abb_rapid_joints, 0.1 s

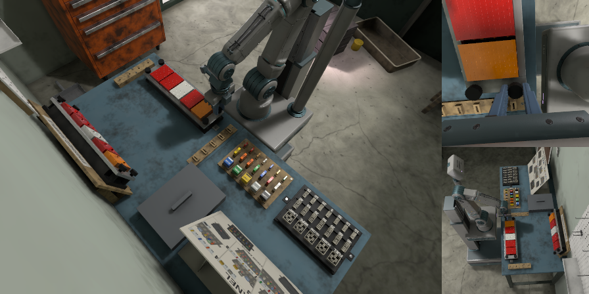R joints 8 -21 1 142 0 59 -97, 275 -24 73, -1 0 -100, -100 -1 1, 24. Torso joints 366. Base. Camera 713 376 873, -36 -30 -88, -71 70 5
MoveAbsJ [7.7,-20.9,1.0,142.1,0.4,59.2,-97.4], vmax, fine, tool0;
g_MoveTo 23.6;
Set_torso [366.4];
Set_base [0.0,0.0,0.0];

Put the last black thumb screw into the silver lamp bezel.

MoveAbsJ [7.7,-20.6,1.0,142.5,0.4,58.6,-97.3], vmax, fine, tool0;
g_MoveTo 10.1;
